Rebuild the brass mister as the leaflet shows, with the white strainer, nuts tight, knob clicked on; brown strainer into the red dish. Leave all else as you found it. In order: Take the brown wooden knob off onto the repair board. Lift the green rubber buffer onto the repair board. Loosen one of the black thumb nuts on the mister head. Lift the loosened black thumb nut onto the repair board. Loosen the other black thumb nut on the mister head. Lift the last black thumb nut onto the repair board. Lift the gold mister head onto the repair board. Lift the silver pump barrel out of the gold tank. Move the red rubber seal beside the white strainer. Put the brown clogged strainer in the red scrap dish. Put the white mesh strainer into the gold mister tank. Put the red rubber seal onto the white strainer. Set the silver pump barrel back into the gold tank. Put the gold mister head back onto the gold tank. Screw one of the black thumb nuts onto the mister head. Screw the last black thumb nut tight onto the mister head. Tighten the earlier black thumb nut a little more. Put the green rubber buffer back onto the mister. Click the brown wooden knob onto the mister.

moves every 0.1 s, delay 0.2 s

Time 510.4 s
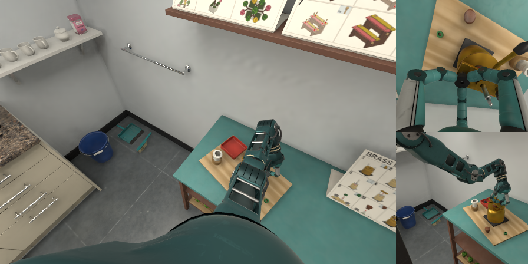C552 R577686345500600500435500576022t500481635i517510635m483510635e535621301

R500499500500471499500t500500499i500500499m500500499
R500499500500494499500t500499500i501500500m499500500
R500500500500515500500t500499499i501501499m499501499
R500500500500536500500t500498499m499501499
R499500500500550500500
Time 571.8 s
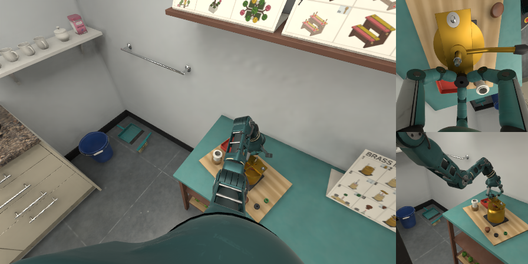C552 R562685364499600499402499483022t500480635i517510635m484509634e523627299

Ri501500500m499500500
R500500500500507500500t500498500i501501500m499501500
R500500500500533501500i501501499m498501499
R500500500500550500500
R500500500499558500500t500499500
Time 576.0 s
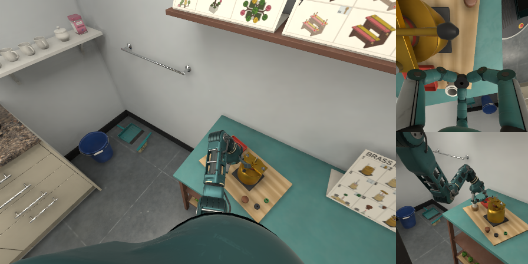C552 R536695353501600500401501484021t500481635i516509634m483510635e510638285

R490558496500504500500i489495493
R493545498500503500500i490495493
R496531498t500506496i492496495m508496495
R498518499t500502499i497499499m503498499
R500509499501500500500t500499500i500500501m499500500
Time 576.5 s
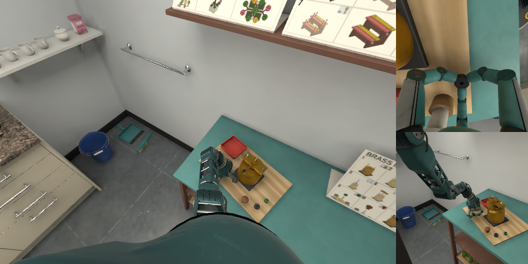C552 R530723351500600499400500492022t500481635i516509634m483510635e508636290

Rt500499500i501500500
Rt500498499i501501499m499501499
Rt500498500i502501499m498501500
Rt500494500i505503500m495503500
Rt500495501i505503501m495503501
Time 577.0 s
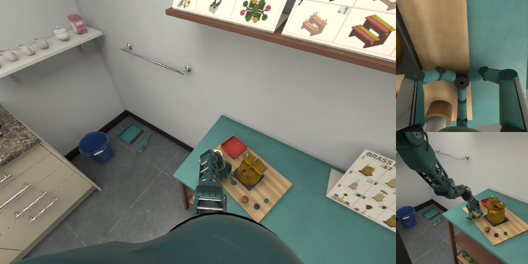C552 R530726351500600500400500492026t500478635i518510635m481511635e508634293

hold
R500498500i502501501
R500490500
R500478500i501501501
R503461502500498500500
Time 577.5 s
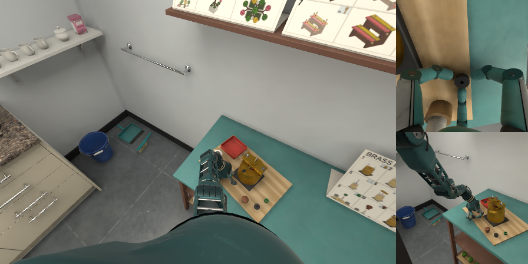C552 R530726351500600500400500492038t500473636i523513636m476514636e508634293

R507447505500496500500
R511440507499495500500
R514439508499494500500
R517441510499492501500
R522445511500490501500
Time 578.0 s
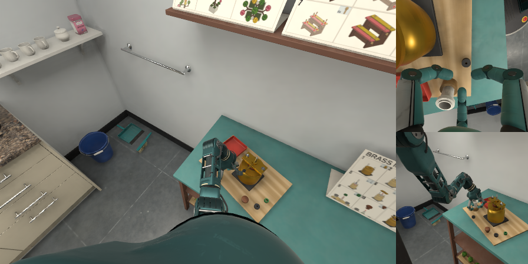C552 R533701353501600500401501487038t500473636i524514636m476514636e508639285

R532453512500486500500
R543462511500481500500
R551473506499477500500
R554484499500477500500
R547500493500480499500
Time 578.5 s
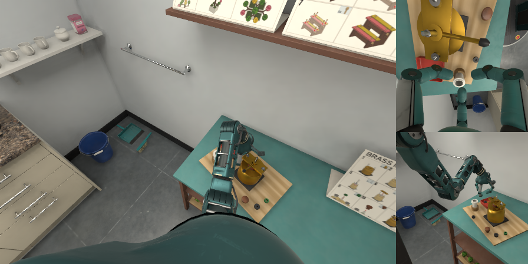C552 R549677358499600500407500462038t500473636i524514636m476514636e515636289

R537513489501484499500
R523520490501489500500
R513520493500494500500
R505514497
R502507500
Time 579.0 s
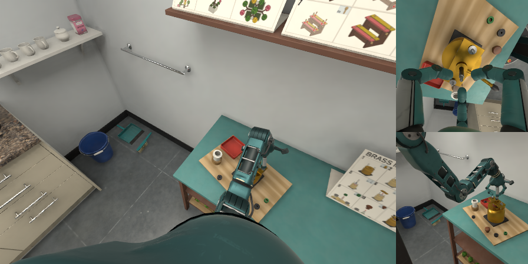C552 R568680355499600500422499437038t500473636i524514636m476514636e525635287

hold
R500500500
hold
hold
R500505500
R500511501
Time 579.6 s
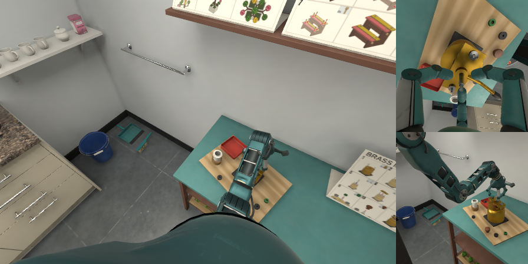C552 R570683354500600500423500436038t500473636i524514636m476514636e526635286

R500514501
R500512501t500503501i498499500m502499501
R500508500t500508501i493496500m507496501
R500504499t500502499i497499499m502499499
R500501500t500507496i490494494m509495494
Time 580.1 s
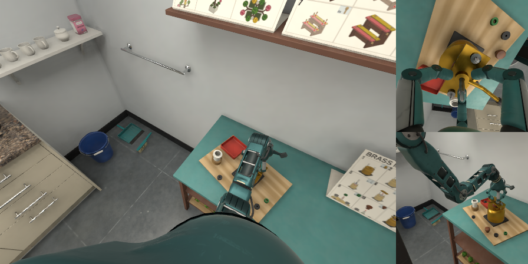C552 R570688355500600500423500436037t500473636i524514637m476514636e525635285

R500501500500499500500t500513492i483490487m517490487
Rt500516490i480488484m520488484
Ri482489486m519489486
hold
hold
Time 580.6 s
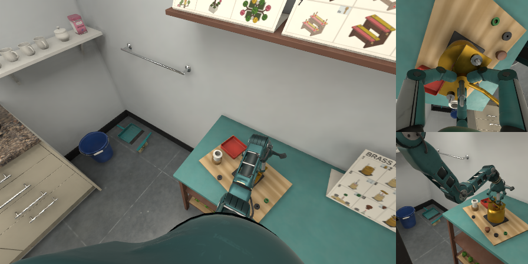C552 R570689355500600500423500436022t500480635i516509634m483510634e525636285

R500495500
R500488500
R500477501
R500469500
R500463500
R501463500
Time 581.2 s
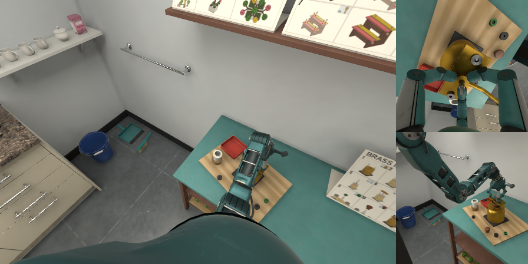C552 R569683354500600499424500436022t500480635i516509635m483510635e525635285

R506469500500501500500
R514477498
R526484497500502500500
R536491495500503500500
R543498494500504500500
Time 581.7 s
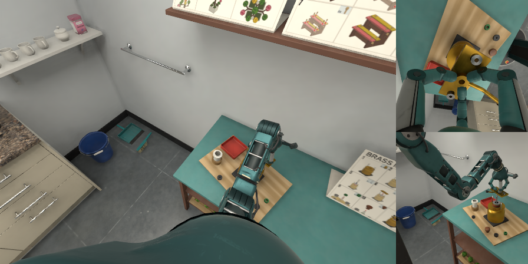C552 R574668354500600500423500436022t500480635i516509635m483510635e528633288

R546504493500505500500
R548508494500505500500
R546510494500504500500
R539513495501503500500
R530514496501503499500
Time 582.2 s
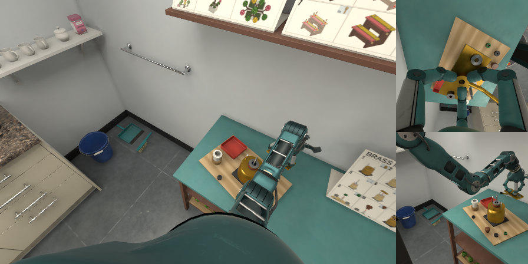C552 R597670351499600499418499443022t500480635i516509635m483510635e540626291

R519513497
R509510498
R502506499
hold
hold
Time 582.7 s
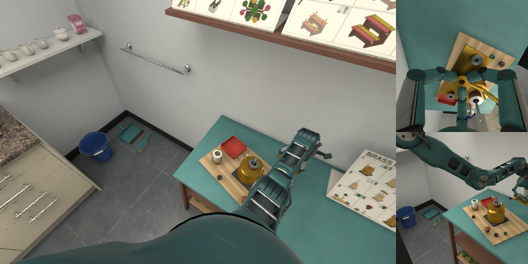C552 R608677350500600500416500445022t500480635i516509635m483510635e548620292

hold
R500499500
R500503500m519489483e501505501
R500509500e501511501
R499516499e500518500
R499521500e500520500
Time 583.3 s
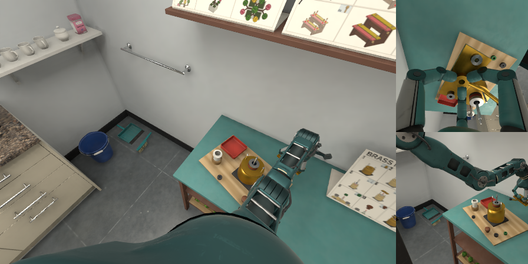C552 R608678350500600500416500445022t500480635i516509635m483510635e548619292

R500526500e500520501
R500523500e501520501
R500519500e500520500
R499516499e500520500
R499516499e500519500
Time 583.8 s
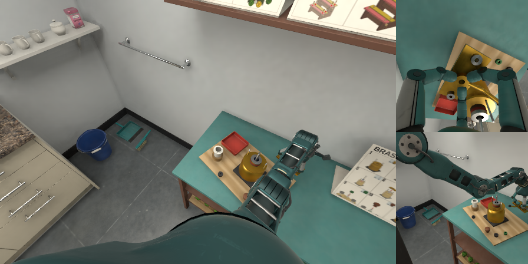C552 R608679350500600500416500445022t500480635i516509635m483510635e548619292

R500516500e501519501
R500518500e501520501
R500520500e500520501
R500519500e500520500
R500518500e500520500
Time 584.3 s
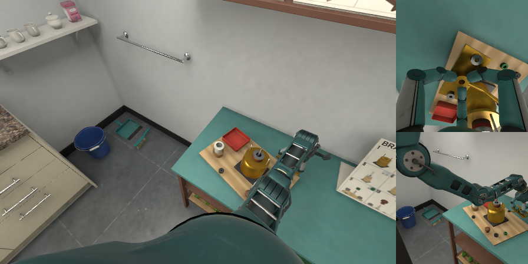C552 R608679350500600500416500445022t500480635i516509635m483510635e548619292

R499518500e500521500
R499518499e500521500
R500518499e500520500
R500518500e501519500
R500518500e501519501
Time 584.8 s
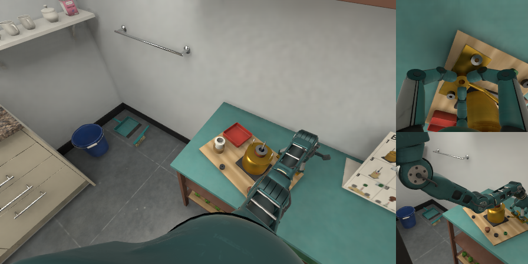C552 R608679350500600500416500445022t500480635i516509635m483510635e548619292

R500517500e500520501
R500514500e500521500
R500509500e500518500
R499503500
R499500499
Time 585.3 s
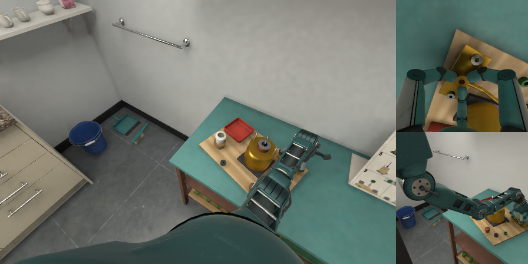C552 R608678350500600500416500445022t500480635i516509635m483510635e548619292

hold
hold
hold
R500501500
R500505500t500511493i485492489m515491488
R500505500t500504498i495497497m506497497
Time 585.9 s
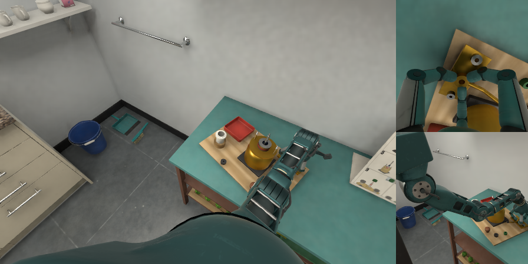C552 R608677350500600500416500445022t500480635i516509635m483510635e548620292

R500503500t500499500i501500500m499500500
Rt500499500
Rt500498500i502501500m498501500
Rt500498500i502501500m498501500
Rt500494500i505503500m495503500
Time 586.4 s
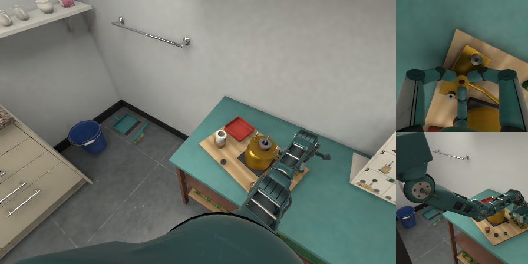C552 R609679350500600500416500445026t500478636i518510635m482511635e548620292

Ri505503501m495503501
hold
Ri502501501
hold
R500499500i501501500
R499491500
R499480501t500498500i503502500m498501500
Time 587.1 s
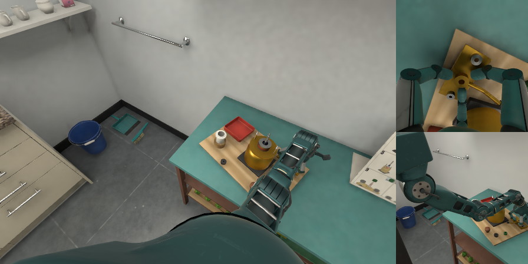C552 R609679350500600500416500445038t500472636i523513636m476514636e548620292

R494467509t500493504i507504505m493504505
R488457517t500492506i508505507m492505507
R481452524500499500500
R476452526
R470453525499498501500
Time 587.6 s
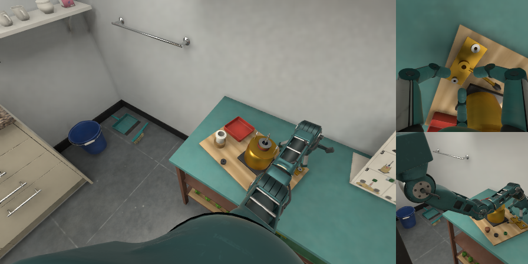C552 R606667353500600500416501445052t500466640i530517641m471517641e547618295

R464455520499498501500
R459457511
R457459501500498500500t500499501
R459467490
R462478482499498501500t500499501
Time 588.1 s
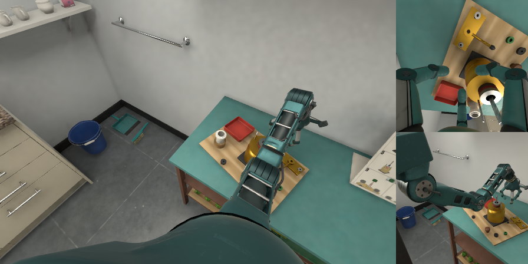C552 R589643364500600500418500443057t500464642i532519643m468518643e542613304

R468497478
R474513479499499501500
R485522486
R495521495
R500514499
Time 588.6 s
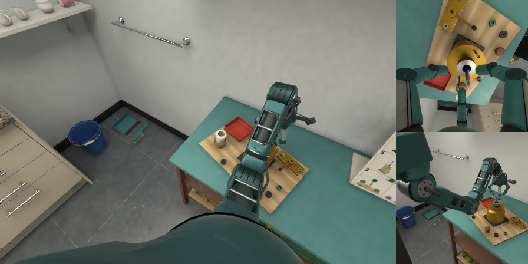C552 R571635356500600500419500441058t500463643i532519643m468518643e533621301

R500507500
hold
hold
hold
R501507500
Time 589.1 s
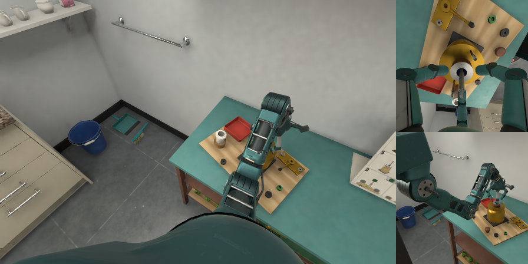C552 R569641354500600500419500441058t500463643i532519643m468518643e531625298

R501514500
R500517500
R500515501t500502498i497499496m502499496
R500511500t500505493i496497493m504498493
R500506500i496498494m504498494
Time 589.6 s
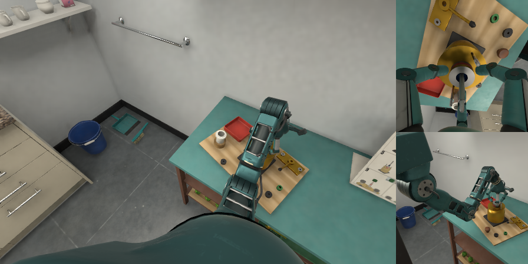C552 R570647355500600500419500441058t500463643i532519643m468518643e531626297

Ri496498497m504498497
Rt500501503i498499500m502499500
Rt500502504i494497498m506497498
Rt500506502i490494496m510494496
R500498500t500507498i489494495m511494495
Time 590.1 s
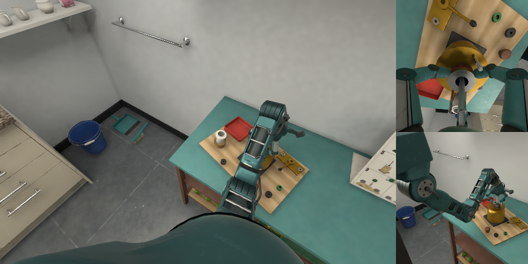C552 R570649355500600500419500441049t500467639i528516637m472516637e530628295

R500491500
R500482500t500507497
R500472500i491495496
R500465500m509494496
R500462501t500507497
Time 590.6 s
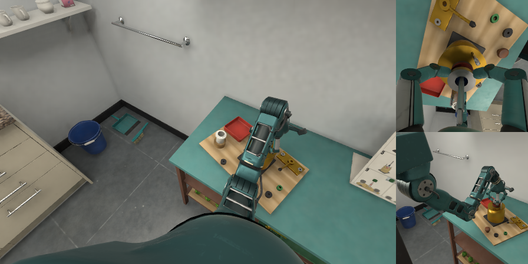C552 R570644355500600500419500441046t500468641i527515637m473516637e531626297

R502465502
R512471509t500506498i493495497m507495497
R524479517500502500500i494496498
R532493523500503500500i494496498m507496498
R533507524t500505498m506496498
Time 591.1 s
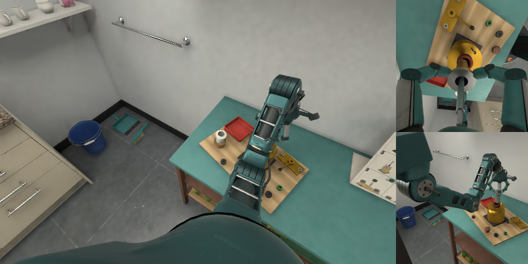C552 R573627357500600500419500441046t500468641i527515637m473516637e536617304

R527521520500502500500
R519531514t500507496i492495496m509494496
R513544510501501499500t500508496i491494496m509494496
R511554508501501499500i491494496m509494496
R509558507i491494496m509494496
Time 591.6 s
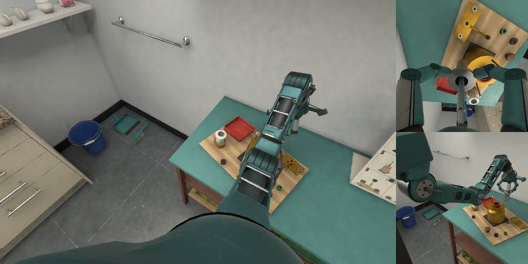C552 R586635367499600499417499444046t500468641i527516637m473516638e542608308

R509555506
R506544504501501500500
R503530502t500507495i494496497m507495497
R501517501t500502499i498498499m502498499
R500508500501500499500t500499500i501500500m500500501
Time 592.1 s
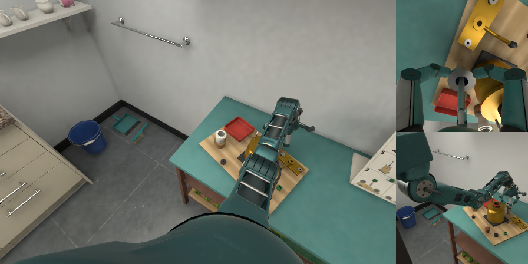C552 R591661370499600499416499445046t500468640i527515637m473516638e542611305

R500503500t500499500m499501502
Rt500498500i501501500m499501503
Rt500498500i502501501m498501504
Rt500495501i505503506m496503508
Rt500493506i508505512m491505511
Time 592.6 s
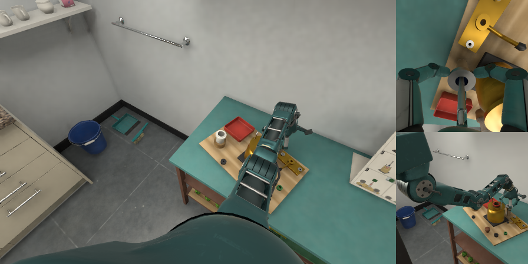C552 R591665371500600500416500445051t500466640i529517638m471517641e542612305

Rt500494508i506503509
Rt500498506i502501504m497501503
Rm502499498
Rt500501500m502499497
hold
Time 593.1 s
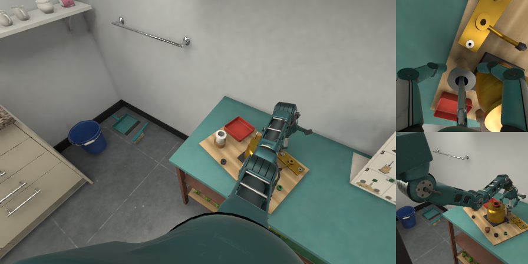C552 R591665371500600500416500445068t500459648i536521649m462522651e541612305

R500498500t500499500m500500499
R500491500t500499500
R499480500t500502497i497498496m502499496
R496464498500499500500t500504497i498499500m501499500
R493451495t500505499i494497498m506497498
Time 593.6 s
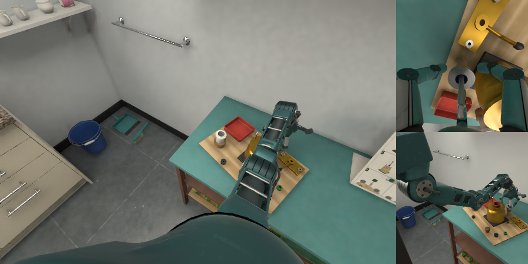C552 R591662370500600500416500445066t500459648i536521648m464521649e541612305

R490446492500498500500t500501499i498499497m502499497
R486448490t500501499i499499500m501499500
R477456484499496500500t500504498i495497499m505497499
R470465478499495501500t500499498i500500497m500500497
R468479476499495501500t500499500i500500499m500500499
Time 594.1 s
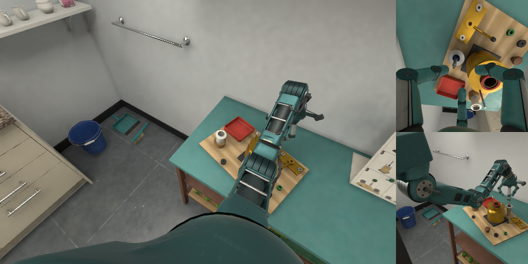C552 R586638367501600501418501443057t500463645i532518646m468518646e541611306

R472493478499496501500t500503499i496498498m504497498
R477514483499496501500t500501500i501500500m499500500
R483531487499497501500t500503499i496498498m504498498
R489534492t500497499i504502499m496502499
R493526495
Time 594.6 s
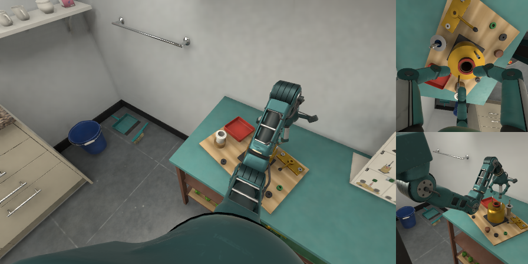C552 R572634356500600501423501437050t500466644i529516643m471517644e535619303

R497515498
hold
hold
hold
R500507500
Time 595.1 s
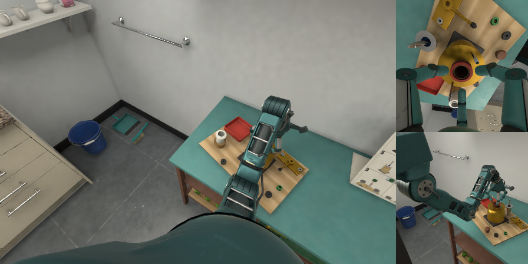C552 R570644354500600500423500436057t500463642i532518642m468518643e531626297

R500513501
R499517500
R500515500t500502498i498499496m502499496
R500510500t500504496i499499500m501499500
R500505500t500504497i496498499m504498499
Rt500500499i498499497m502499497
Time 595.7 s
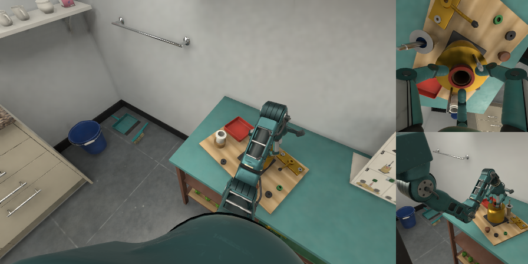C552 R569650354500600500423500436055t500464642i531518641m469518642e530628295

R500501500500499500500t500501500i500500499m500500499
Rt500501502i498499500m502499500
R500500500t500503501i494497499m506497499
Rt500504500i493496498m507496498
Rt500504498i493496496m507496496
